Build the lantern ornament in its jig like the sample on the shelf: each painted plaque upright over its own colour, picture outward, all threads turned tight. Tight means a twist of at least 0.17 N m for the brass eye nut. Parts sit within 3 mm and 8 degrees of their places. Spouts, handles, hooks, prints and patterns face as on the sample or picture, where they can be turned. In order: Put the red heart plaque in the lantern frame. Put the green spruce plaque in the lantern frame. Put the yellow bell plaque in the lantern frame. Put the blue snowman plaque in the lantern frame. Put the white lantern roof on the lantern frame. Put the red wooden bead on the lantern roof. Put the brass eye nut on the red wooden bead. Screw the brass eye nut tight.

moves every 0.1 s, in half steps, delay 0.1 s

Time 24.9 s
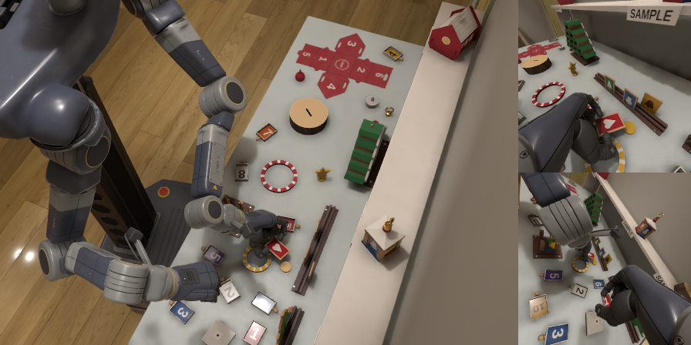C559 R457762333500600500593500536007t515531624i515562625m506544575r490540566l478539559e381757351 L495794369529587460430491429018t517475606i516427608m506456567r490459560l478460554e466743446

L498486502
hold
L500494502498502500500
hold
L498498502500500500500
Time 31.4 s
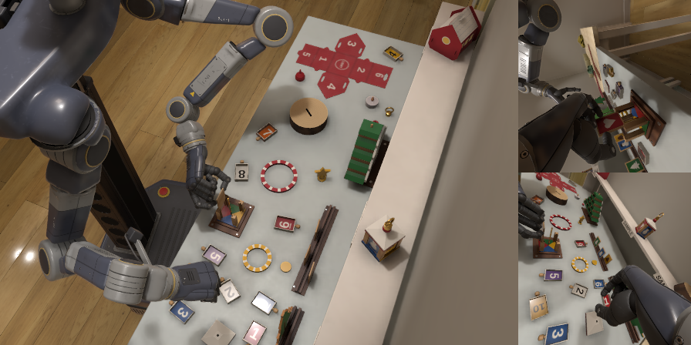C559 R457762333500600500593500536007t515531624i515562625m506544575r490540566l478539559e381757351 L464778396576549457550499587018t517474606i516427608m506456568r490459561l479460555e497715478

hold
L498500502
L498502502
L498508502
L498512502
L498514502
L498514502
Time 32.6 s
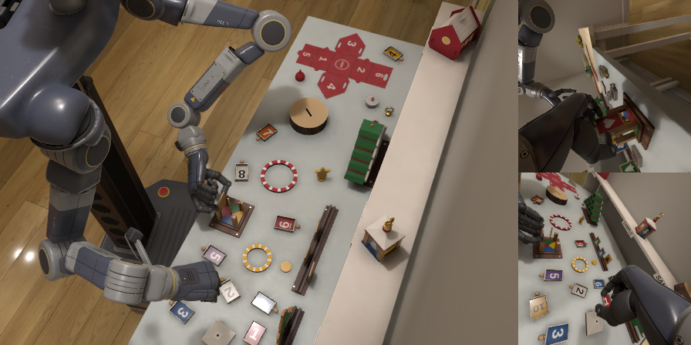C559 R457762333500600500593500536007t515531624i515562625m506544575r490540566l478539559e381757351 L464783396576549457550499587018t517474606i516427608m506456568r490459561l479460555e496719478

Lt500501500i500499500
Lt500503500i500498500
Lt500504501i500496500
Lt499506501m500500502r500500502l500500501
Lt499506500m500500504r500501503l500501502
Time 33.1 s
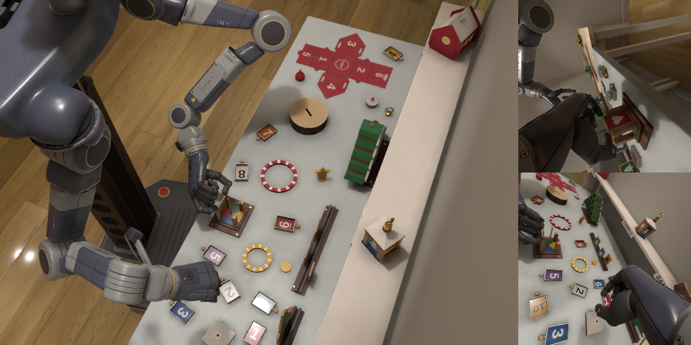C559 R457762333500600500593500536007t515531624i515562625m506544575r490540566l478539559e381757351 L464784396576549457550499587021t517477606i516425608m506456568r490459561l479460555e496719478

Lm500500505r500502503l500501503
Lr500501503
Lt500501500
Lm500500501r500500502l501500502
hold
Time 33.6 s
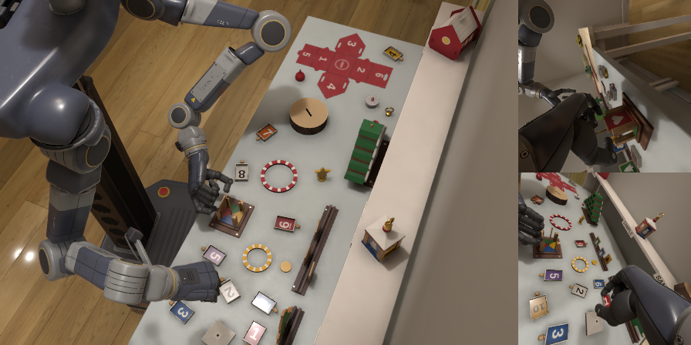C559 R457762333500600500593500536007t515531624i515562625m506544575r490540566l478539559e381757351 L464784396576549457550499587028t516483606i516423608m506456573r490460565l478461558e496719478

Lr500500501
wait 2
L498492502
L498482502e506484496
L498468502
L498454500
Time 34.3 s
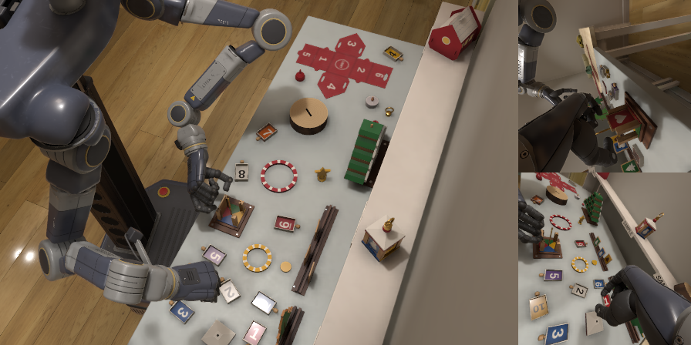C559 R457762333500600500593500536007t515531624i515562625m506544575r490540566l478539559e381757351 L464781396576549457550499587028t516483607i516423608m506456574r490460566l479461560e496717478

L500450502
L500452502
L498462502
L498476502e504482496
L498488502
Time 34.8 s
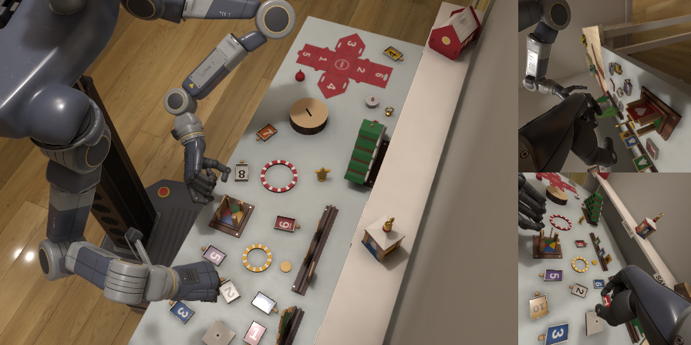C559 R457762333500600500593500536007t515531624i515562625m506544575r490540566l478539559e381757351 L464770396576549457550499587028t516483607i516423608m506456574r490460566l479461560e499711479

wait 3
Lt500501501i499499502
Lt501505508i498494510
Lt501514516i498483516
Lt498523515i499478513
Lt498523509i501483507
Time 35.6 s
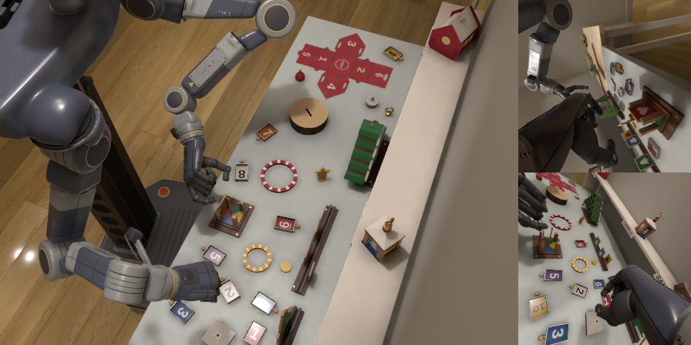C559 R457762333500600500593500536007t515531624i515562625m506544575r490540566l478539559e381757350 L464769396576549457550499587037t517488615i514415618m506456574r490460566l479461560e499709478

Lt499515502i501491501
Li501495499
Lt500503499
hold
hold
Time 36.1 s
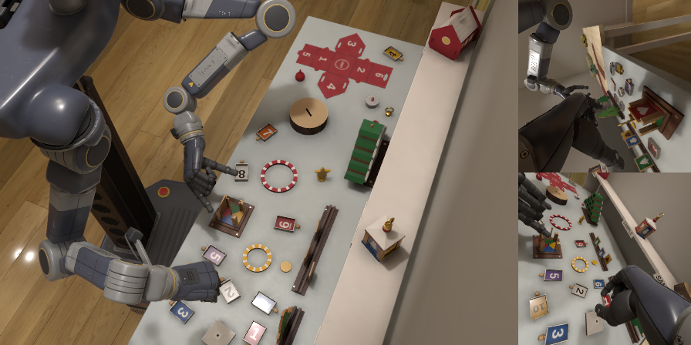C559 R457762333500600500593500536007t515531624i515562625m506544575r490540566l478539559e381757350 L464769396576549457550499587069t516511623i515397625m506456574r490460566l479461560e499709478

hold
hold
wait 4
L502494500502494504500t500494501i500502500
L508488496504486508500t500484501i500510500
L519482489507472516500t500483501i500510500
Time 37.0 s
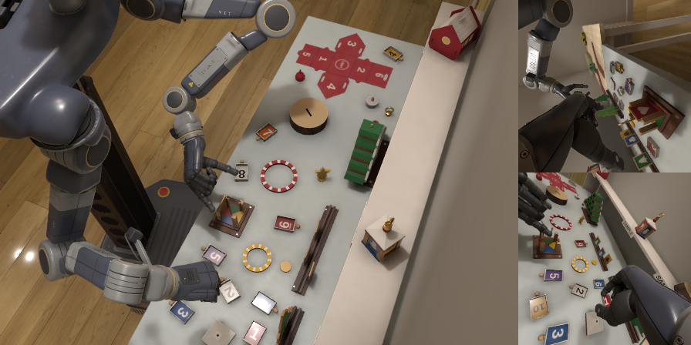C559 R457762333500600500593500536007t515531624i515562625m506544575r490540566l478539559e381757350 L465768396576551460547499588065t515509623i515401626m506456574r490460566l479461560e499709478

L531482486507460524500t500486501
L541488485508452530500t500486500i500508499e495512488
L549494483506448534500t500486500i500511500e493514488
L553498483504446536500t500488500i500512500e494520494
L557504484500444536500t500490500i500512500e494524498
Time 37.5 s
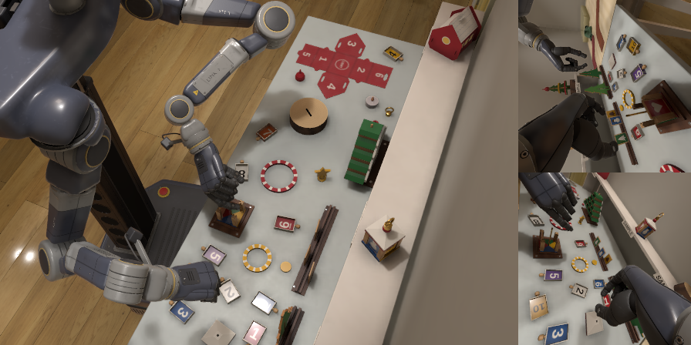C559 R457762333500600500593500536007t515531624i515562625m506544575r490540566l478539559e381757351 L476766393569572495507500600033t515485624i515418625m506456574r490460566l479461560e498712475

L559504486494444534500t500491500i500512500e492526500
L559504486492446535500t500492500i500512500e492526504
L559504488488446533500t500491500i500511500e490526505
L559506488484446531500t500498499i500504499l500500499e490528505
L560506490480446529500t500499500i500503500l500501500e490526505
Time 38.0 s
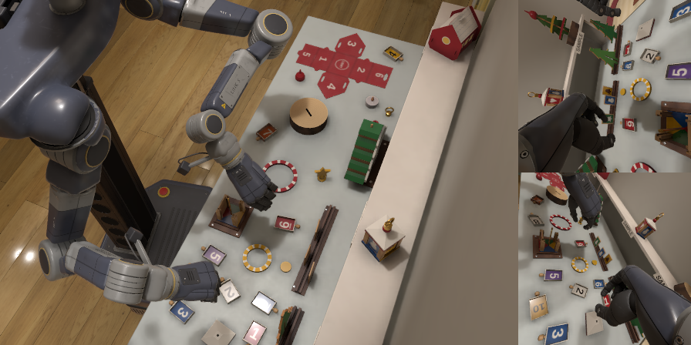C559 R457762333500600500593500536007t515531624i515562625m506544575r490540566l478539559e381756351 L491768389537591518455500589012t515472625i515435626m506456574r490460566l479461560e496719475

L560506492478444527500t500499500i500502500l500501500
L560504492476446526500t500494499i500507499m500500498r500500498l500500499
L558506492471446522500t500499500i500501500m500501500r500499500l500499500
L558508494469446518500t500496499i501505499m500500499r500500499l500499499e488526507
L556508495469446516500t500500501i500497501m500500501r500500501l500500501e488522505
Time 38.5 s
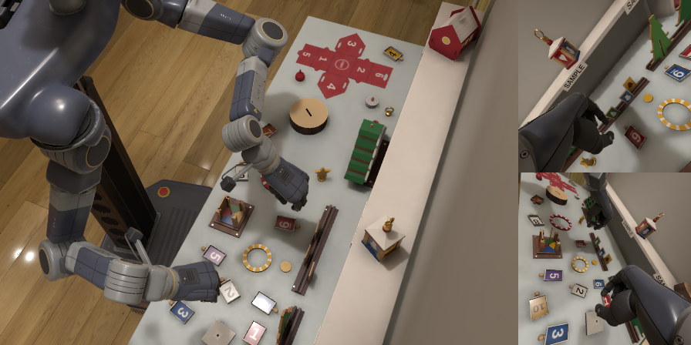C559 R457762333500600500593500536007t515531624i515562625m506544575r490540566l478539559e381757351 L505771387507599508419501559006t515469624i516440625m506456573r490460565l479461559e492727477

L554512493471452512500t500498499i500502499l501500500e486522501
L550520491476462507500t499501501i499497501m500500501
L543526489484474503500i499498500
L535528490490486501500t500501501
L524522493i500499500
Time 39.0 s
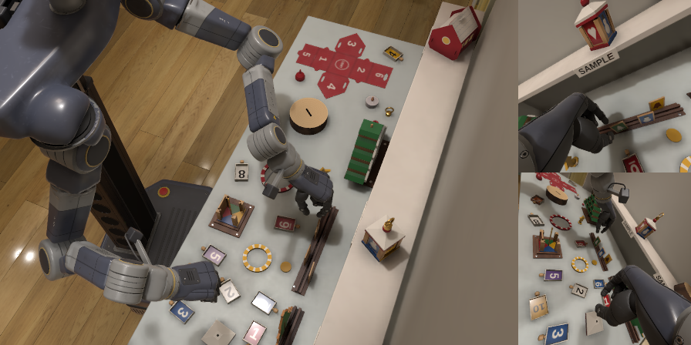C559 R457762333500600500593500536007t515531624i515562625m506544575r490540566l478539559e381756351 L519776383498599485402502522007t515469624i515438625m506456574r490460566l479461559e489733476

L512516497
L504508500
hold
hold
L498502502
L500506502500498500500
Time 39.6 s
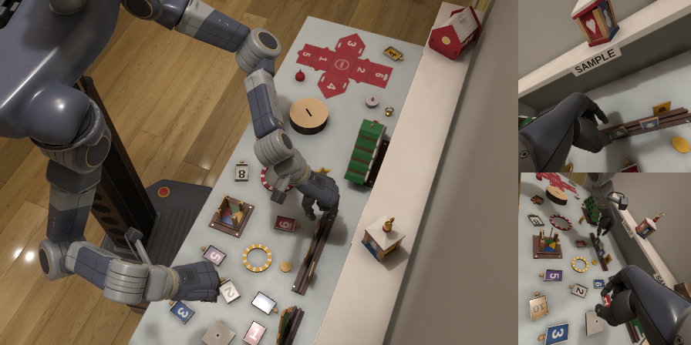C559 R457762333500600500593500536007t515531624i515562625m506544575r490540566l478539559e381756351 L523780382499599483402502520007t515469625i515437625m506456574r490460566l479461559e488734475

L498514502498498500500
L498522502
L498524502
L498520502
L498514502
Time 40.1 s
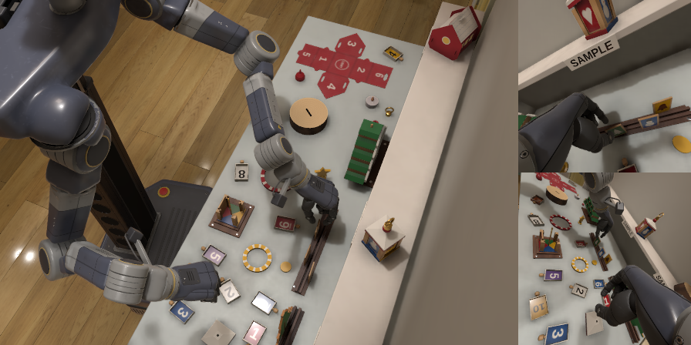C559 R457762333500600500593500536007t515531624i515562625m506544575r490540566l478539559e381756351 L523784382499598482402502519007t515469625i515437625m506456574r490460566l479461559e487736475

L500506502e504496498
hold
L500498502
hold
Lt500494500i500505500
hold
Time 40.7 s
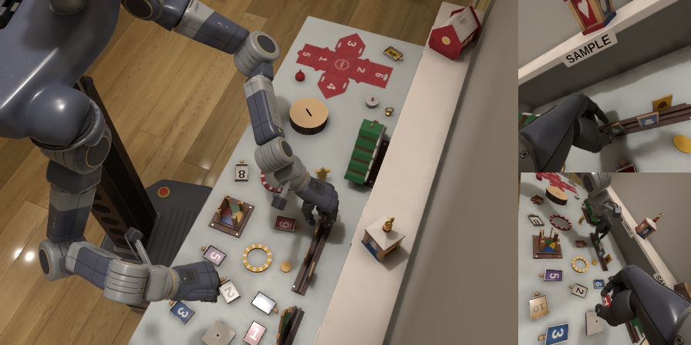C559 R457762333500600500593500536007t515531624i515562625m506544575r490540566l478539559e381757351 L524787382499598482402502519007t515469625i515437625m506456574r490460566l479461559e487736475

Lt500494500i501505500
Lt500494500i501505500
Lt500495500i501505500
Lt499495500i500505500
Lt500497499
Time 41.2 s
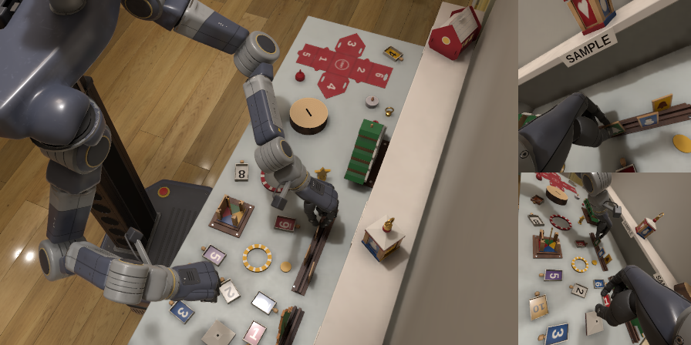C559 R457762333500600500593500536007t515531624i515562625m506544575r490540566l478539559e381757351 L524787382499598482402502519000t515461625i516444626m506456574r490460566l479461559e487736475

Lt500496498i500503498m500500499r500500499l500500499
L498500502m500500498r500500498
Lm500500497l500500498
Lr500499498
L498496502
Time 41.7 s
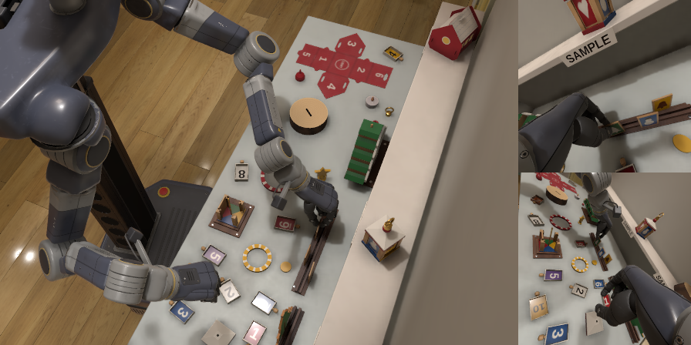C559 R457762333500600500593500536007t515531624i515562625m506544575r490540566l478539559e381757351 L523787382499598482402502519000t515460624i516445625m506456572r490460564l479461558e487736475

L498490502
L496480504500502500500
L492468506500508500500
L485458511500522498500
L473452514498536498500
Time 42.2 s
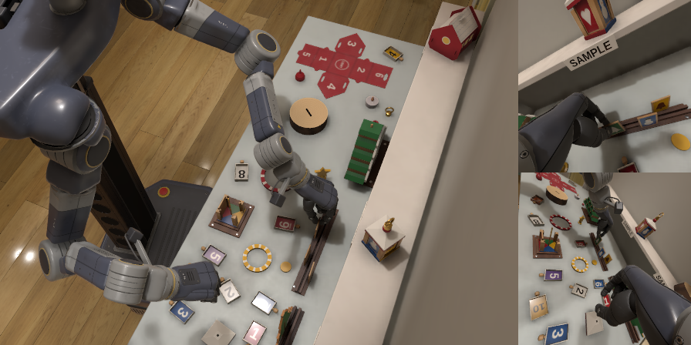C559 R457762333500600500593500536007t515531624i515562625m506544575r490540566l478539559e381757351 L523783382498598482402502521000t515460624i516445625m507456571r490459563l479461557e487735476

L461448518498548498500e513486553
L451450523498558500500e516480559
L443456524498562500500e512480559
L435464524498564498500
L429470524498564498500
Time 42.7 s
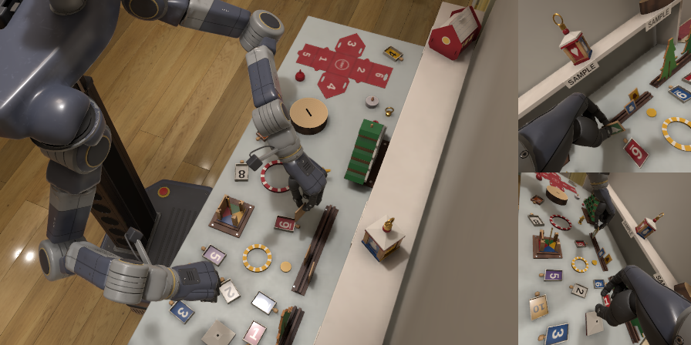C559 R457762333500600500593500536007t515531624i515562625m506544575r490540566l478539559e381757351 L511770387492598483423504563000t515460624i516445625m507456571r490459563l479461557e490731491

L425476525498564500500
L423478525498566500500
L423478523498566502500
L423480523498564502500e507482514
L423480523498564502500
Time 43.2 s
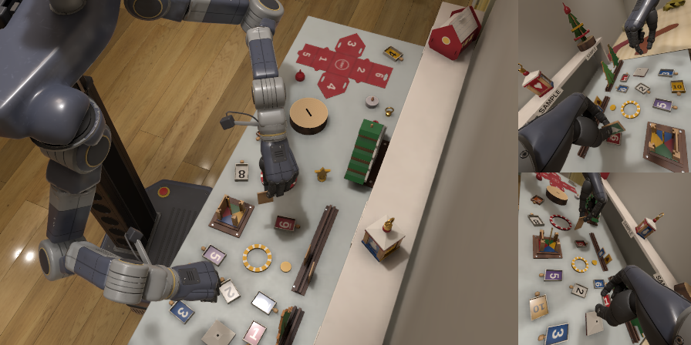C559 R457762333500600500593500536007t515531624i515562625m506544575r490540566l478539559e381757351 L493764392486598488468507594000t515460624i516445625m507456571r490459563l479461557e491728501

L429486522498558502500
L439496518498548502500
L455510513498536502500
L474528508500522500500
L488538505500510500500
